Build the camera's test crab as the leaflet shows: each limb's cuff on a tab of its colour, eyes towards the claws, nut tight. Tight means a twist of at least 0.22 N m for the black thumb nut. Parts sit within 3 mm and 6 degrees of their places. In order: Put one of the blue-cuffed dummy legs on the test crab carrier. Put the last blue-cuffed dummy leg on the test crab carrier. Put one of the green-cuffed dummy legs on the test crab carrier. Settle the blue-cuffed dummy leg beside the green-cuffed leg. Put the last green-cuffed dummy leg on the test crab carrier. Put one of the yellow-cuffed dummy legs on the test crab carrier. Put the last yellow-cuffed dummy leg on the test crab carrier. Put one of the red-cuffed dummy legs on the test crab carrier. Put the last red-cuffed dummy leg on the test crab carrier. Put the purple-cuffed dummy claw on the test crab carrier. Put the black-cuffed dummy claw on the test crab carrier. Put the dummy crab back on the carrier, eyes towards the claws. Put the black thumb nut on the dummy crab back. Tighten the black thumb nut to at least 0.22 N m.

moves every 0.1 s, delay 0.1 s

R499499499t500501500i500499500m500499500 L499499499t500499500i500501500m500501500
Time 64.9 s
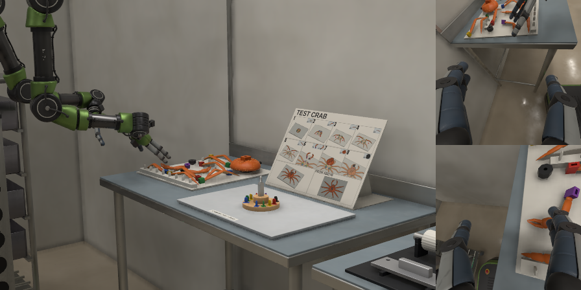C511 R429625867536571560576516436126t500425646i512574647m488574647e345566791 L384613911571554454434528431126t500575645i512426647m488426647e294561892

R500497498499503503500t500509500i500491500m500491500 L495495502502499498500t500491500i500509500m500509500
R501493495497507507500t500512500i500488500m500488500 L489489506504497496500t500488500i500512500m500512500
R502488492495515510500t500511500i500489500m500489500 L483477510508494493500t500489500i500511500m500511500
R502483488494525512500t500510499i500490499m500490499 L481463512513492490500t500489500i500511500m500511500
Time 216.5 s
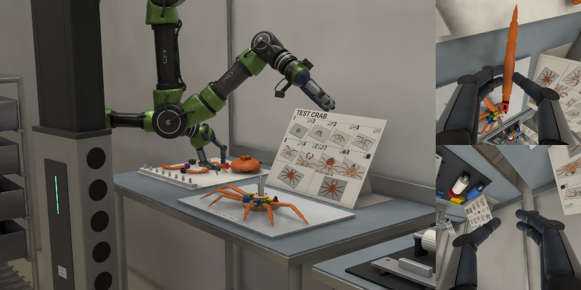C511 R571554669571571494502506600025t500479645i512520647m488521647e462566695 L498618776549587503580454538010t500513645i512486646m488486647e369565775

L540500445506508532500
L538499446509506538500
L537500447510506539500t500481491i500516493m500518492
L534500452509504533500
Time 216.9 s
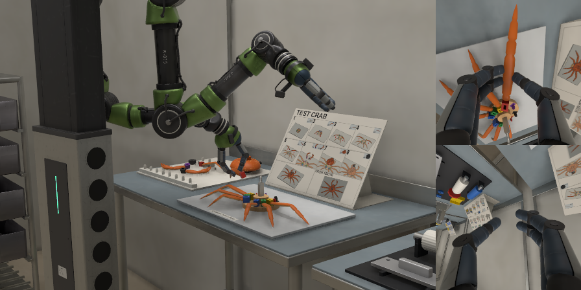C511 R571554669571571494502506600025t500479645i512520647m488521647e462566695 L511619758516598507594482529010t500513644i512486646m488486647e397565771

L529502458506504524500
L520506469503502513500
L512509479501501506500
L505508489
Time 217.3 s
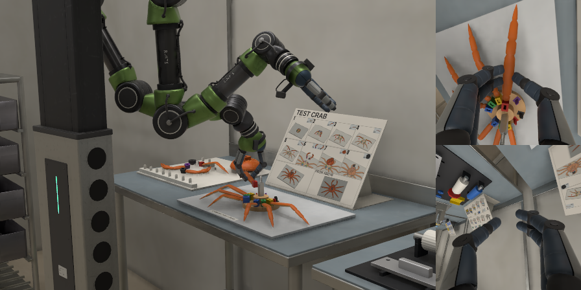C511 R572554668570571494502506600025t500479645i512520647m488521647e462566695 L521621745490598514597507524010t500514644i512486646m488486647e426555760

hold
hold
hold
hold
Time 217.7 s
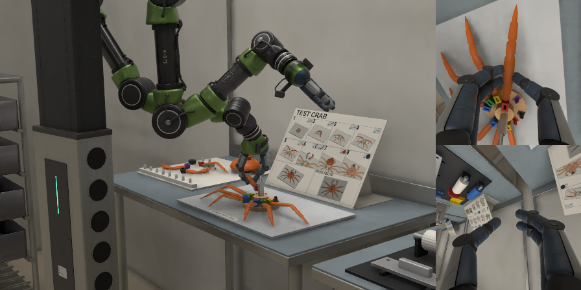C511 R571554669571571494502506600025t500479645i512520647m488521647e462566695 L522623743489598514597508524010t500514644i512486646m488486647e430553758

hold
L498500500
L498503500
L498505500500501500500
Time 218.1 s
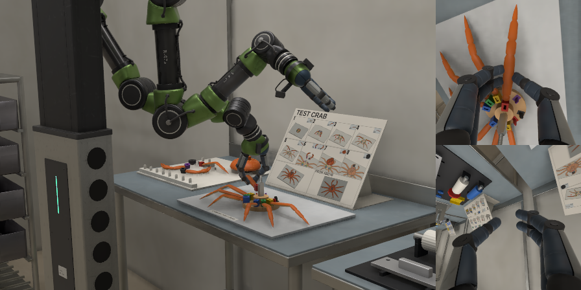C511 R571554669571571494502506600025t500479645i512520647m488521647e462566695 L522623743489598514597508524010t500514644i512486646m488486647e430553758

L499506500
L499506500
L499507500500500501500
L499507500
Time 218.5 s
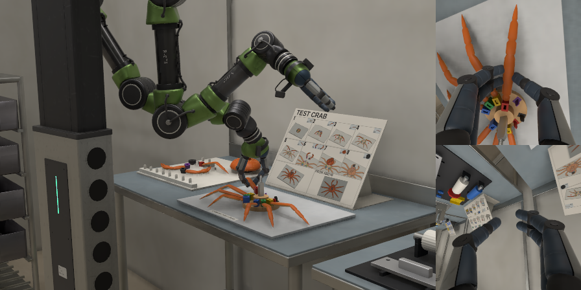C511 R571554669571571494502506600025t500479645i512520647m488521647e462566695 L522625743489598514597508524010t500514644i512486646m488486647e431552758

L499506500
L499506500
L499506500
L499507500
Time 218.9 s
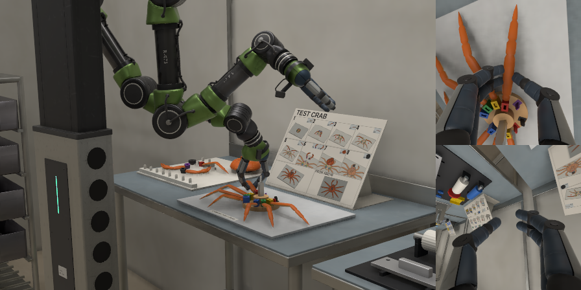C511 R571554669571571494502506600025t500479645i512520647m488521647e462566695 L522628743488598514597509524010t500514644i512486646m488486647e432552758

hold
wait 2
Lt500484493i500514494m500516493
Lt500493498i500506498m500507498
Lt500501500i500499500m500499500
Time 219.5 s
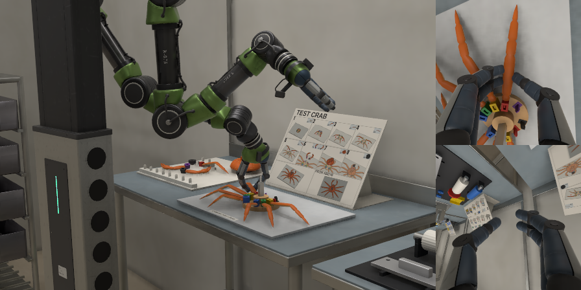C511 R571554669571571494502506600025t500479645i512520647m488521647e462566695 L522629743488598514597509524010t500514645i512486646m488486647e432551758

Lt500502500i500498500m500498500
Lt500503500i500497500m500497500
Lt500504500i500496500m500496500
Lt500505500i500496500m500495500
hold
Li500498500m500498500
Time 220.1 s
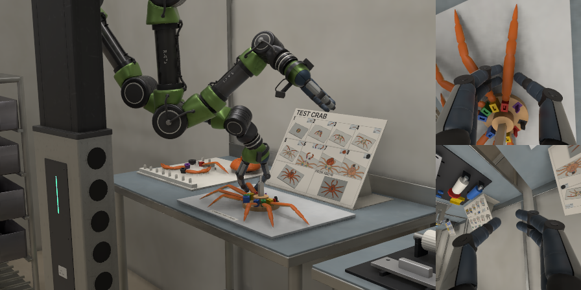C511 R571554669571571494502506600025t500479645i512520647m488521647e462566695 L522629743488598514597509524020t500519645i512482646m488481647e432551757

hold
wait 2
R495499492500502500500 L499488500
R491499482501504500500 L499477501500497499500
R486499470501509500500 L496468510500487495500
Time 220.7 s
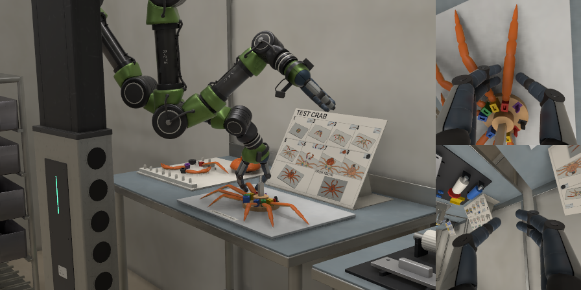C511 R571554668570571494502506600025t500479645i512520647m488521647e462566695 L522629743488598514597509524024t500521645i512480646m488479647e432551758

R483499462502513500500 L491466521500476491500
R482499458502515500500 L485473533498466485500
R483499460501515499500 L482482540496460481500
R485501467501512499500 L480491543495458479500
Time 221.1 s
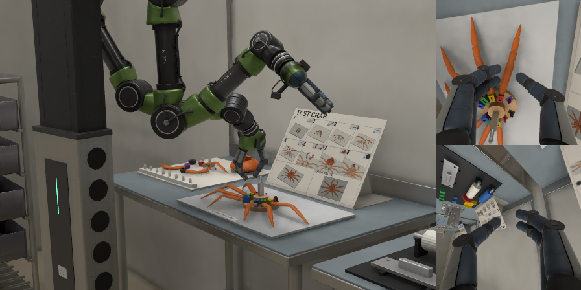C511 R567554657569571487514504599025t500479645i512520647m488521647e462566696 L520618748494599511590501544024t500521645i512480646m488479647e426555760

R488502475500508499500 L481495542493458478500
R492502484500505500500 L482498540492458477500
L482499537490458477500
R498500497500501500500 L483499536488458478500
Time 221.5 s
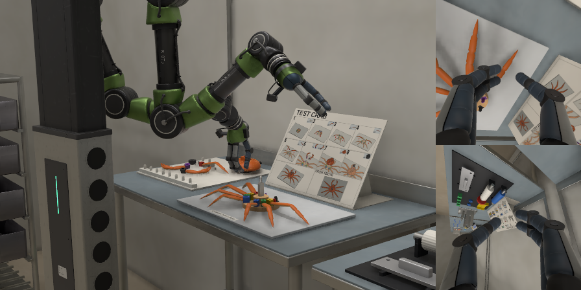C511 R563555647568570480525503597025t500479645i512520647m488521647e462566696 L515616762515599505557487581024t500521645i512480646m488479647e413561766

L483499535486458478500
L484500535485458479500
L484500534483458480500
L484500533482458482500
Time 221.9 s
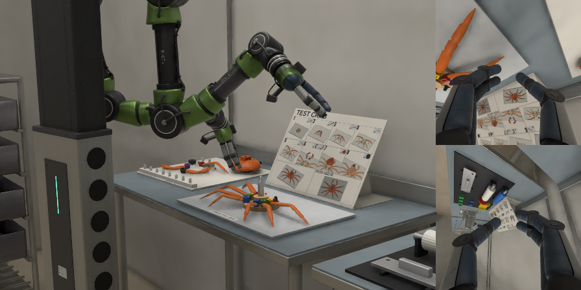C511 R563555646568571479526503596025t500479645i512520647m488521647e462566696 L510616773538593503509493599024t500521645i512480646m488479647e402564770

L485500532480458482500
L485500532479459484500
L485501532478459485500
L485500532476459486500
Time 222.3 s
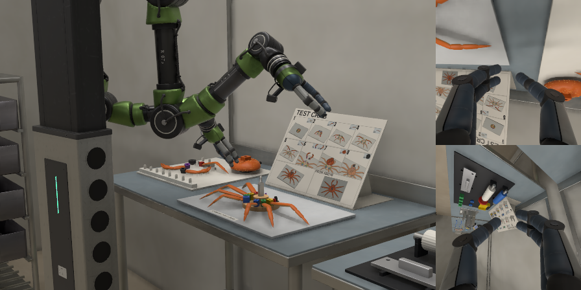C511 R563555646568571479526503596025t500479645i512520647m488521647e462566696 L506616784554584506462518591024t500521645i512480646m488479647e396565773

L485500532475459487500
L486500532475459489500
L486499532474459491500
L486500532474459493500
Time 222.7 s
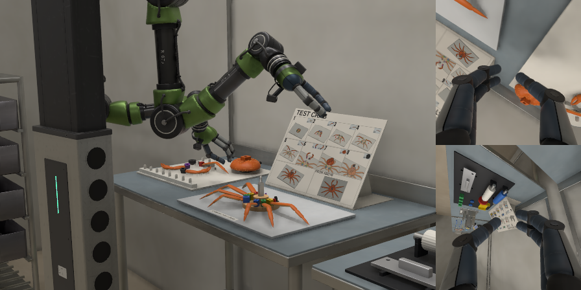C511 R563555646568571479526503596025t500479645i512520647m488521647e462566696 L501616795563577512432548556024t500521645i512480646m488479647e392566774

L486499531473459493500
L487499531473460493500
L487499531473460492500
L487499531474460492500
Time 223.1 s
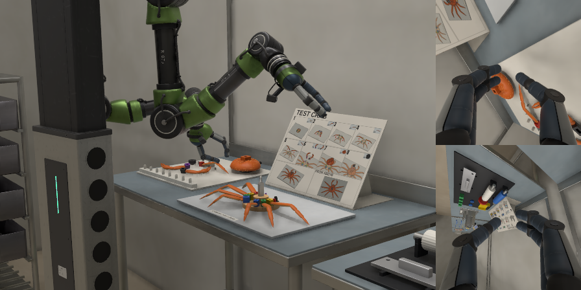C511 R563555646568571479526503596025t500479645i512520647m488521647e462566696 L497616806563576518423563502024t500521645i512480646m488479647e392566776

L486499531474459491500
L486500531474459491500
L486500531474459490500
L487500531474460489500
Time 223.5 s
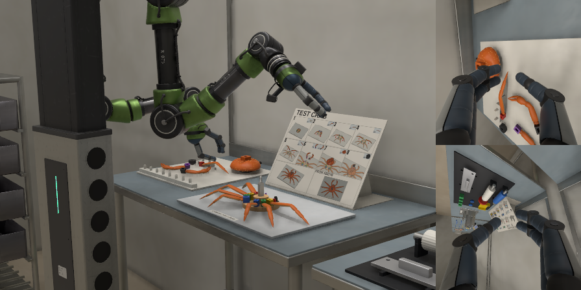C511 R563555646568571479526503596025t500479645i512520647m488521647e462566696 L493616816560576524441563449024t500521645i512480646m488479647e391566777

L487500531475460489500
L487499531475459489500
L487499532475459490500
L487499532475458492500
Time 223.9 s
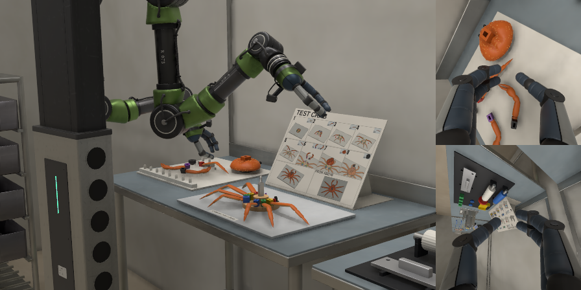C511 R563555646568571479526503596025t500479645i512520647m488521647e462566696 L489616827557577529481547414024t500521645i512480646m488479647e389566777

L487499532475458493500
L487499532475458495500
L487498533475458496500
L487498533476458498500
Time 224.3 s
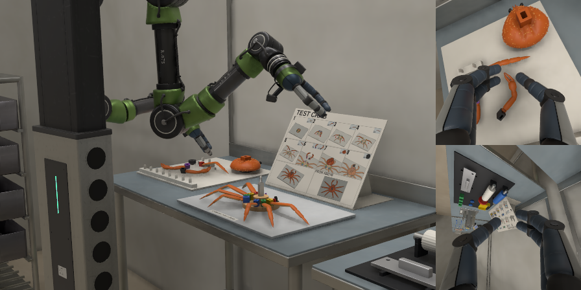C511 R563555646568571479526503596025t500479645i512520647m488521647e462566696 L484616838548581532530519406024t500521645i512480646m488479647e389566778

L487499533476457499500
L487499534477457501500
L487498534477457502500
L487498535478456504500
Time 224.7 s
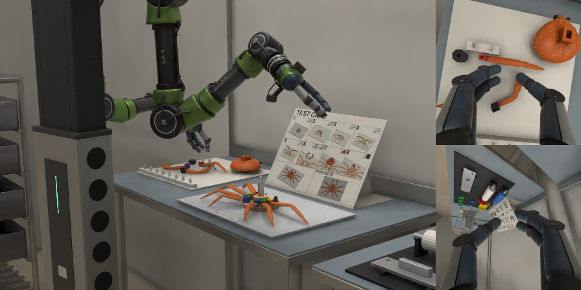C511 R563555646568571479526503596025t500479645i512520647m488521647e462566696 L480616849535590528571494430024t500521645i512480646m488479647e391565781

L487499536479456505500
L487499537480456506500
L486499539481456507500
L485498541482455508500
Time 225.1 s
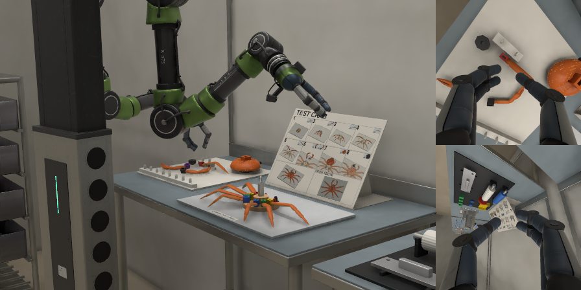C511 R563555646568570479526503596025t500479645i512520647m488521647e462566696 L476616861518597517596487476024t500521645i512480646m488479647e395564787

L484498543484456509500
L483498544486458508500
L484499543489461507500
L485499538492467505500
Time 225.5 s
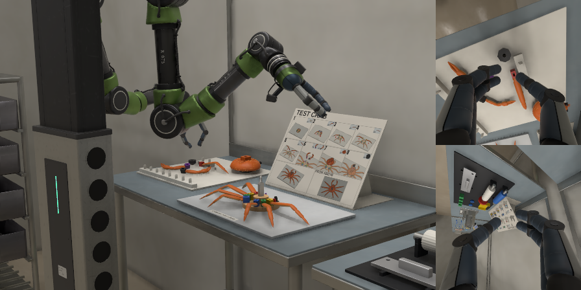C511 R563555646568570479526503596025t500479645i512520647m488521647e462566696 L470616875503600502596496528024t500521645i512480646m488479647e402561798

L487499531496474504500
L491499520498484502500
hold
hold
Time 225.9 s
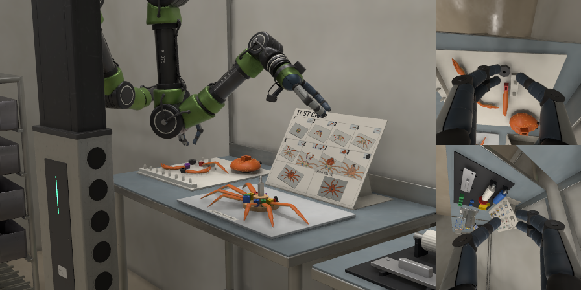C511 R563555646568570479526503596025t500479645i512520647m488521647e462566696 L466616886499600495582504558024t500521645i512480646m488479647e405558806

hold
L499499499
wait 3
R498499500
hold
hold
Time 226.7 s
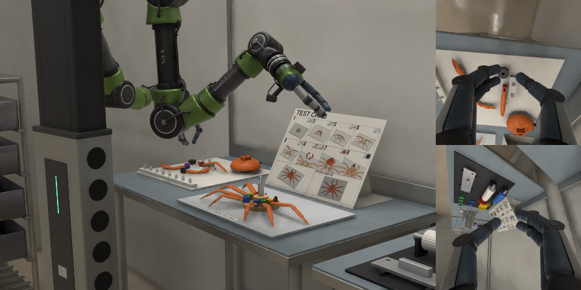C511 R563555646568570479526503596025t500479645i512520647m488521647e462566696 L465616887499600495580504559024t500521645i512480646m488479647e405558806

hold
B500499500
B499492500
B496479500
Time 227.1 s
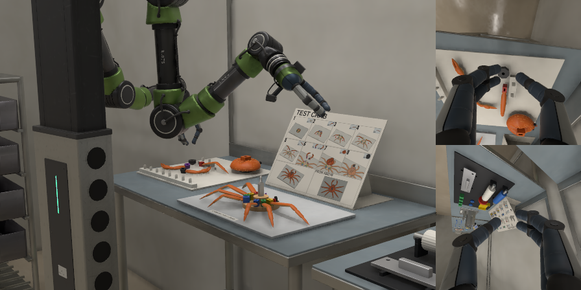C511 R563555646568570479526503596025t500479645i512520647m488521647e462566696 L465616887499600495581504559024t500521645i512480646m488479647e405558806

B493464501
B492453501
B491446500
B491445500
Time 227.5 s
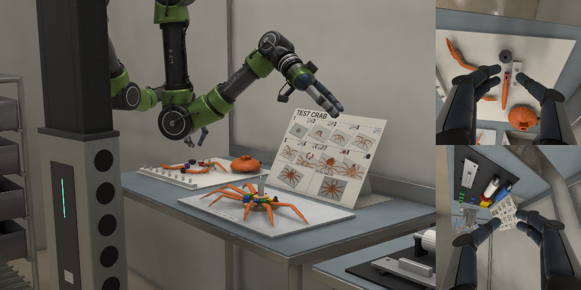C511 R571555634568570479526503597025t500479645i512520647m488521647e470566685 L474616874499600494580504559024t500521645i512480646m488479647e413558795

B491450501
L497501503500500500500 B493460501
B495474500
R493495506 B498489500
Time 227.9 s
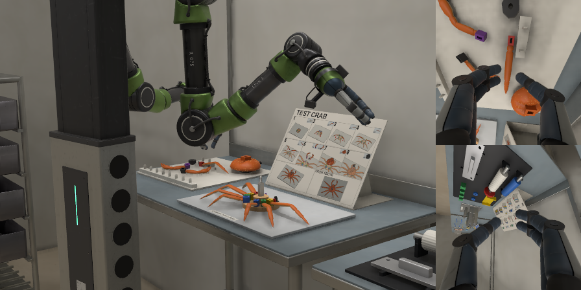C511 R585556616568571480526503597025t500479645i512520647m488521647e482566667 L486616856498600495580504559024t500521645i512480646m488479647e425558778

hold
hold
hold
hold
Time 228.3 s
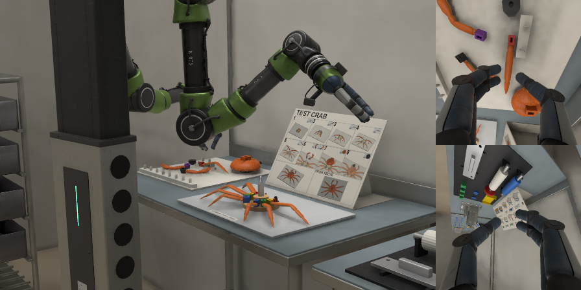C511 R583554617568570479526504597025t500479645i512520647m488521647e483566665 L485616857499600495580504559024t500521645i512480646m488479647e427558776

hold
hold
hold
hold
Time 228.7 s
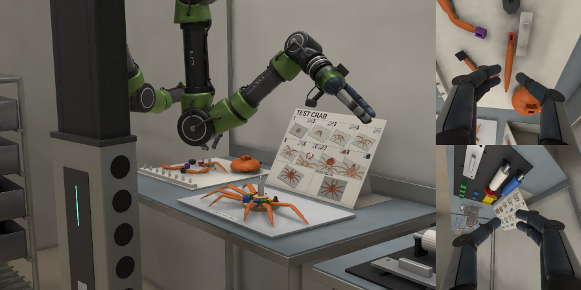C511 R584555616568571480526503597025t500479645i512520647m488521647e483566665 L487616856498600495580504559024t500521645i512480646m488479647e427558776

hold
hold
hold
hold
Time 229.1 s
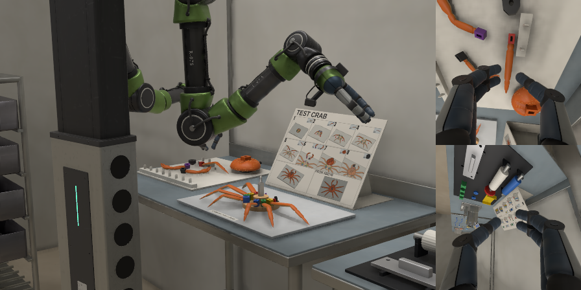C511 R584555616568570479526503597025t500479645i512520647m488521647e483566665 L486616856498600495580504559024t500521645i512480646m488479647e427558776

hold
R499505499e500505500 L499504499e501505501
R499512500e500513500 L499512500e501512501
R499519500e501520500 L499520500e501520501
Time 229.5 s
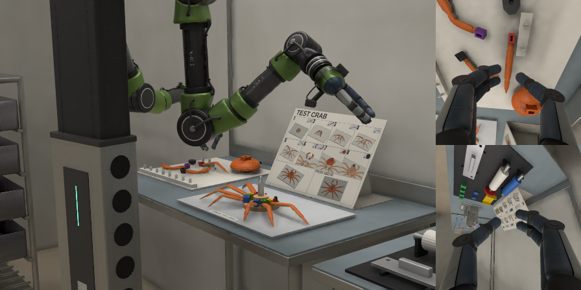C511 R584556616568570480526503597025t500479645i512520647m488521647e483566665 L486617856498600495580504559024t500521645i512480646m488479647e427558776

R499520500e501522500 L499520500e501521501
R499515499e501516500 L499515499e500516500
hold
L499502499
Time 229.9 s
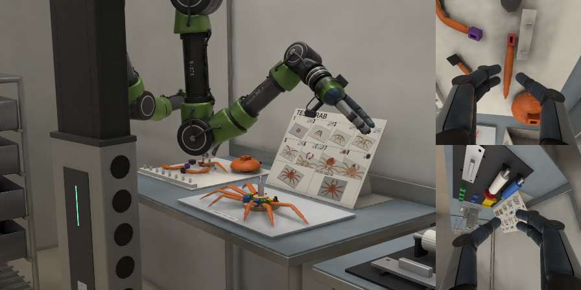C511 R584562616568570479526503597025t500479645i512520647m488521647e483573665 L486623856498600495580504559024t500521645i512480646m488479647e427564776

hold
hold
hold
hold
L500504499
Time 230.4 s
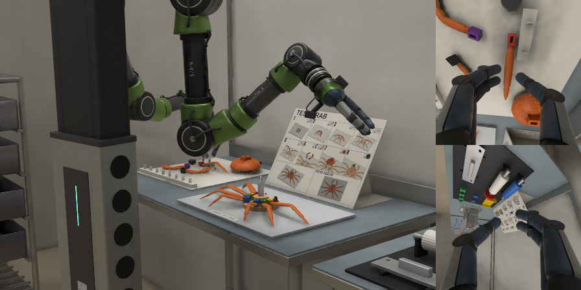C511 R584562616568570479526503597025t500479645i512520647m488521647e483573665 L486623856498600495580504559024t500521645i512480646m488479647e427565776

L501510498
L501516497500500501500
L501518497
L500518498
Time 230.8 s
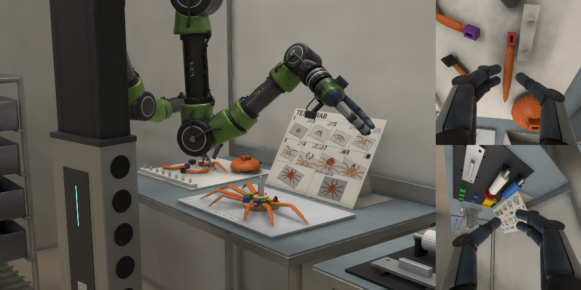C511 R584562616568570480526503597025t500479645i512520647m488521647e483573665 L487627856498600495580505559024t500521645i512480646m488479647e427565776

L499515499500500500500
L499509499
hold
hold
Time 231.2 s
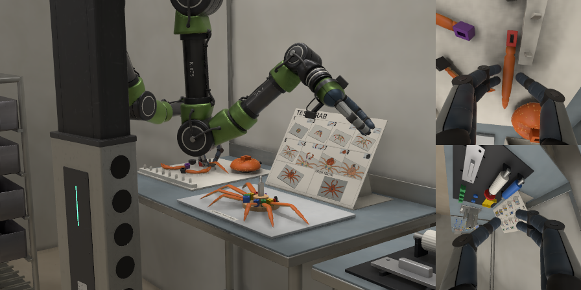C511 R584562616568570480526503597025t500479645i512520647m488521647e483573665 L487632855497600495580505559024t500521645i512480646m488479647e427565776

Lt500497501i500504500m500505500
Lt500496501m500506500
Lt500496500i500505500
Lt500495500i500505500m500506500
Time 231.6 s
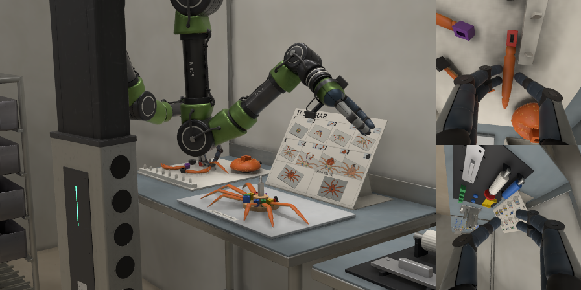C511 R584562616568570480526503597025t500479645i512520647m488521647e483573665 L487632855497600495580505559018t500518646i512483646m488484647e427565776

Lt500494500i500505500m500506500
Lt500499500i500505500m500506500
Lt500496498i500503499m500504498
Lt500488494i500509496m500510495
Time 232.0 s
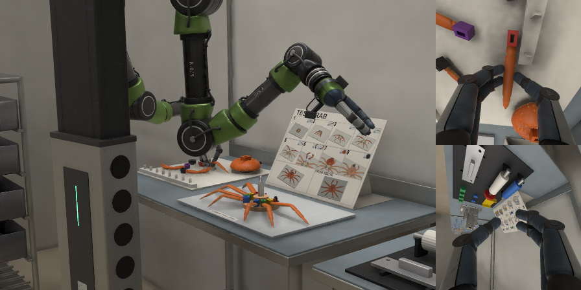C511 R584562616568570480526503597025t500479645i512520647m488521647e483573665 L487632855497600495580505559013t500517646i512486647m488487648e427565776

L499500500t500479490i500514494m500514493
Lt500479489i500515493m500516492
Lt500480490
Lt500481491i500516493m500517493
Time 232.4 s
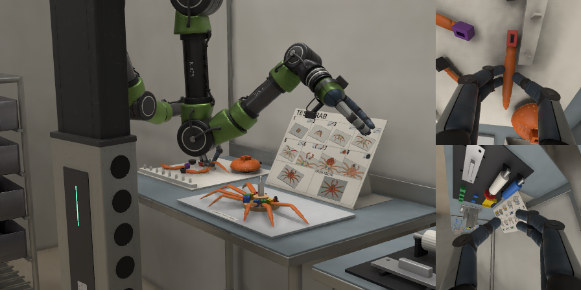C511 R584562616568570479526503597025t500479645i512520647m488521647e483573665 L487632856497600495580505559010t500514644i512486646m488487647e427565776

hold
hold
L499487499
L499474499500501500500
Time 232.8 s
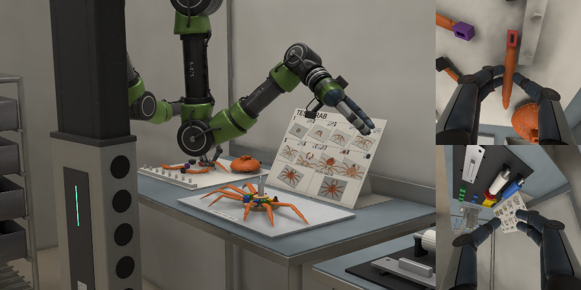C511 R584562616568570480526503597025t500479645i512520647m488521647e483573665 L487632855497600495580505559010t500514644i512486646m488487647e427565776

L501456497500506499500
L503445493501513498500
L508443483505524496500
L514448473509534493500
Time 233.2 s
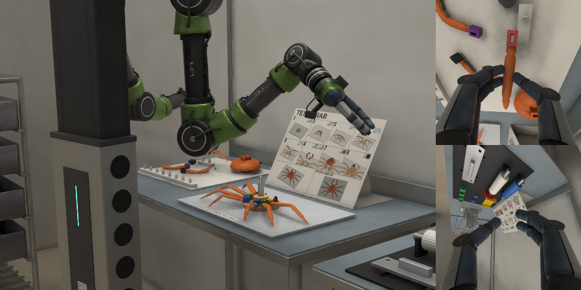C511 R584562616568570479526503597025t500479645i512520647m488521647e483573665 L488618854499600496585503552010t500514644i512486646m488487647e427565775

L520459465513541491500
L524469462516544490500
L527480462519544489500
L527487462521544489500
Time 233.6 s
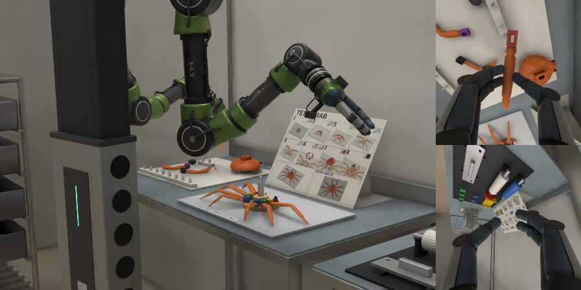C511 R584562616568570479526503597025t500479645i512520647m488521647e483573665 L495604844509599510599490509010t500514644i512486646m488487647e424568769

L528492463522544490500
R499499500 L528494464523544491500
L529496465525543493500
L528498465526543494500
